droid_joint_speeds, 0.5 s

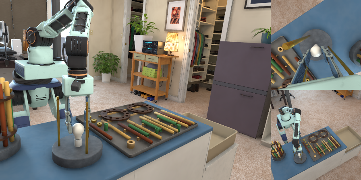R joints -19 62 -44 77 46 59 161, 630 -67 815, 1 0 -100, -25 -97 0, 43. Torso joints 327. Base. Camera 1232 -363 1131, -71 66 -25, 67 74 7

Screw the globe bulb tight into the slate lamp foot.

[-0.01, 0.01, -0.01, -0.01, -0.01, 0.00, 0.04, 0.73, 0.000, 0.000, 0.000, 0.000]
